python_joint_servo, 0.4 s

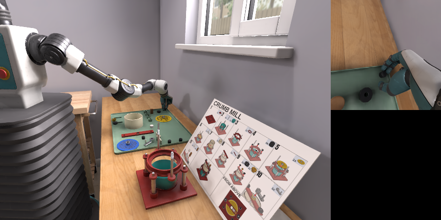R joints 31 40 52 38 -52 -5, 518 -611 27, 0 1 -100, 94 -33 0, 28, tips 15 26 124, 24 69 125, 6 68 125, -10 40 66, -22 39 59. Torso joints 370. Base. Camera -728 -643 490, 93 2 -36, 2 -100 1
arm.servo_j([0.540, 0.706, 0.915, 0.656, -0.913, -0.089])
arm.gripper.move(0.028)
arm.move_thumb(0.015, 0.026, 0.124)
arm.move_index(0.024, 0.069, 0.125)
arm.move_middle(0.006, 0.068, 0.125)
arm.move_ring(-0.010, 0.040, 0.066)
arm.move_little(-0.022, 0.039, 0.059)
torso.move(0.370)
base.move(0.000, 0.000, 0.000)

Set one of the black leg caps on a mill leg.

arm.servo_j([0.407, 0.748, 1.070, 0.683, -0.928, 0.005])
arm.gripper.move(0.027)
arm.move_index(0.024, 0.069, 0.126)
arm.move_middle(0.006, 0.068, 0.126)
arm.move_little(-0.021, 0.039, 0.059)
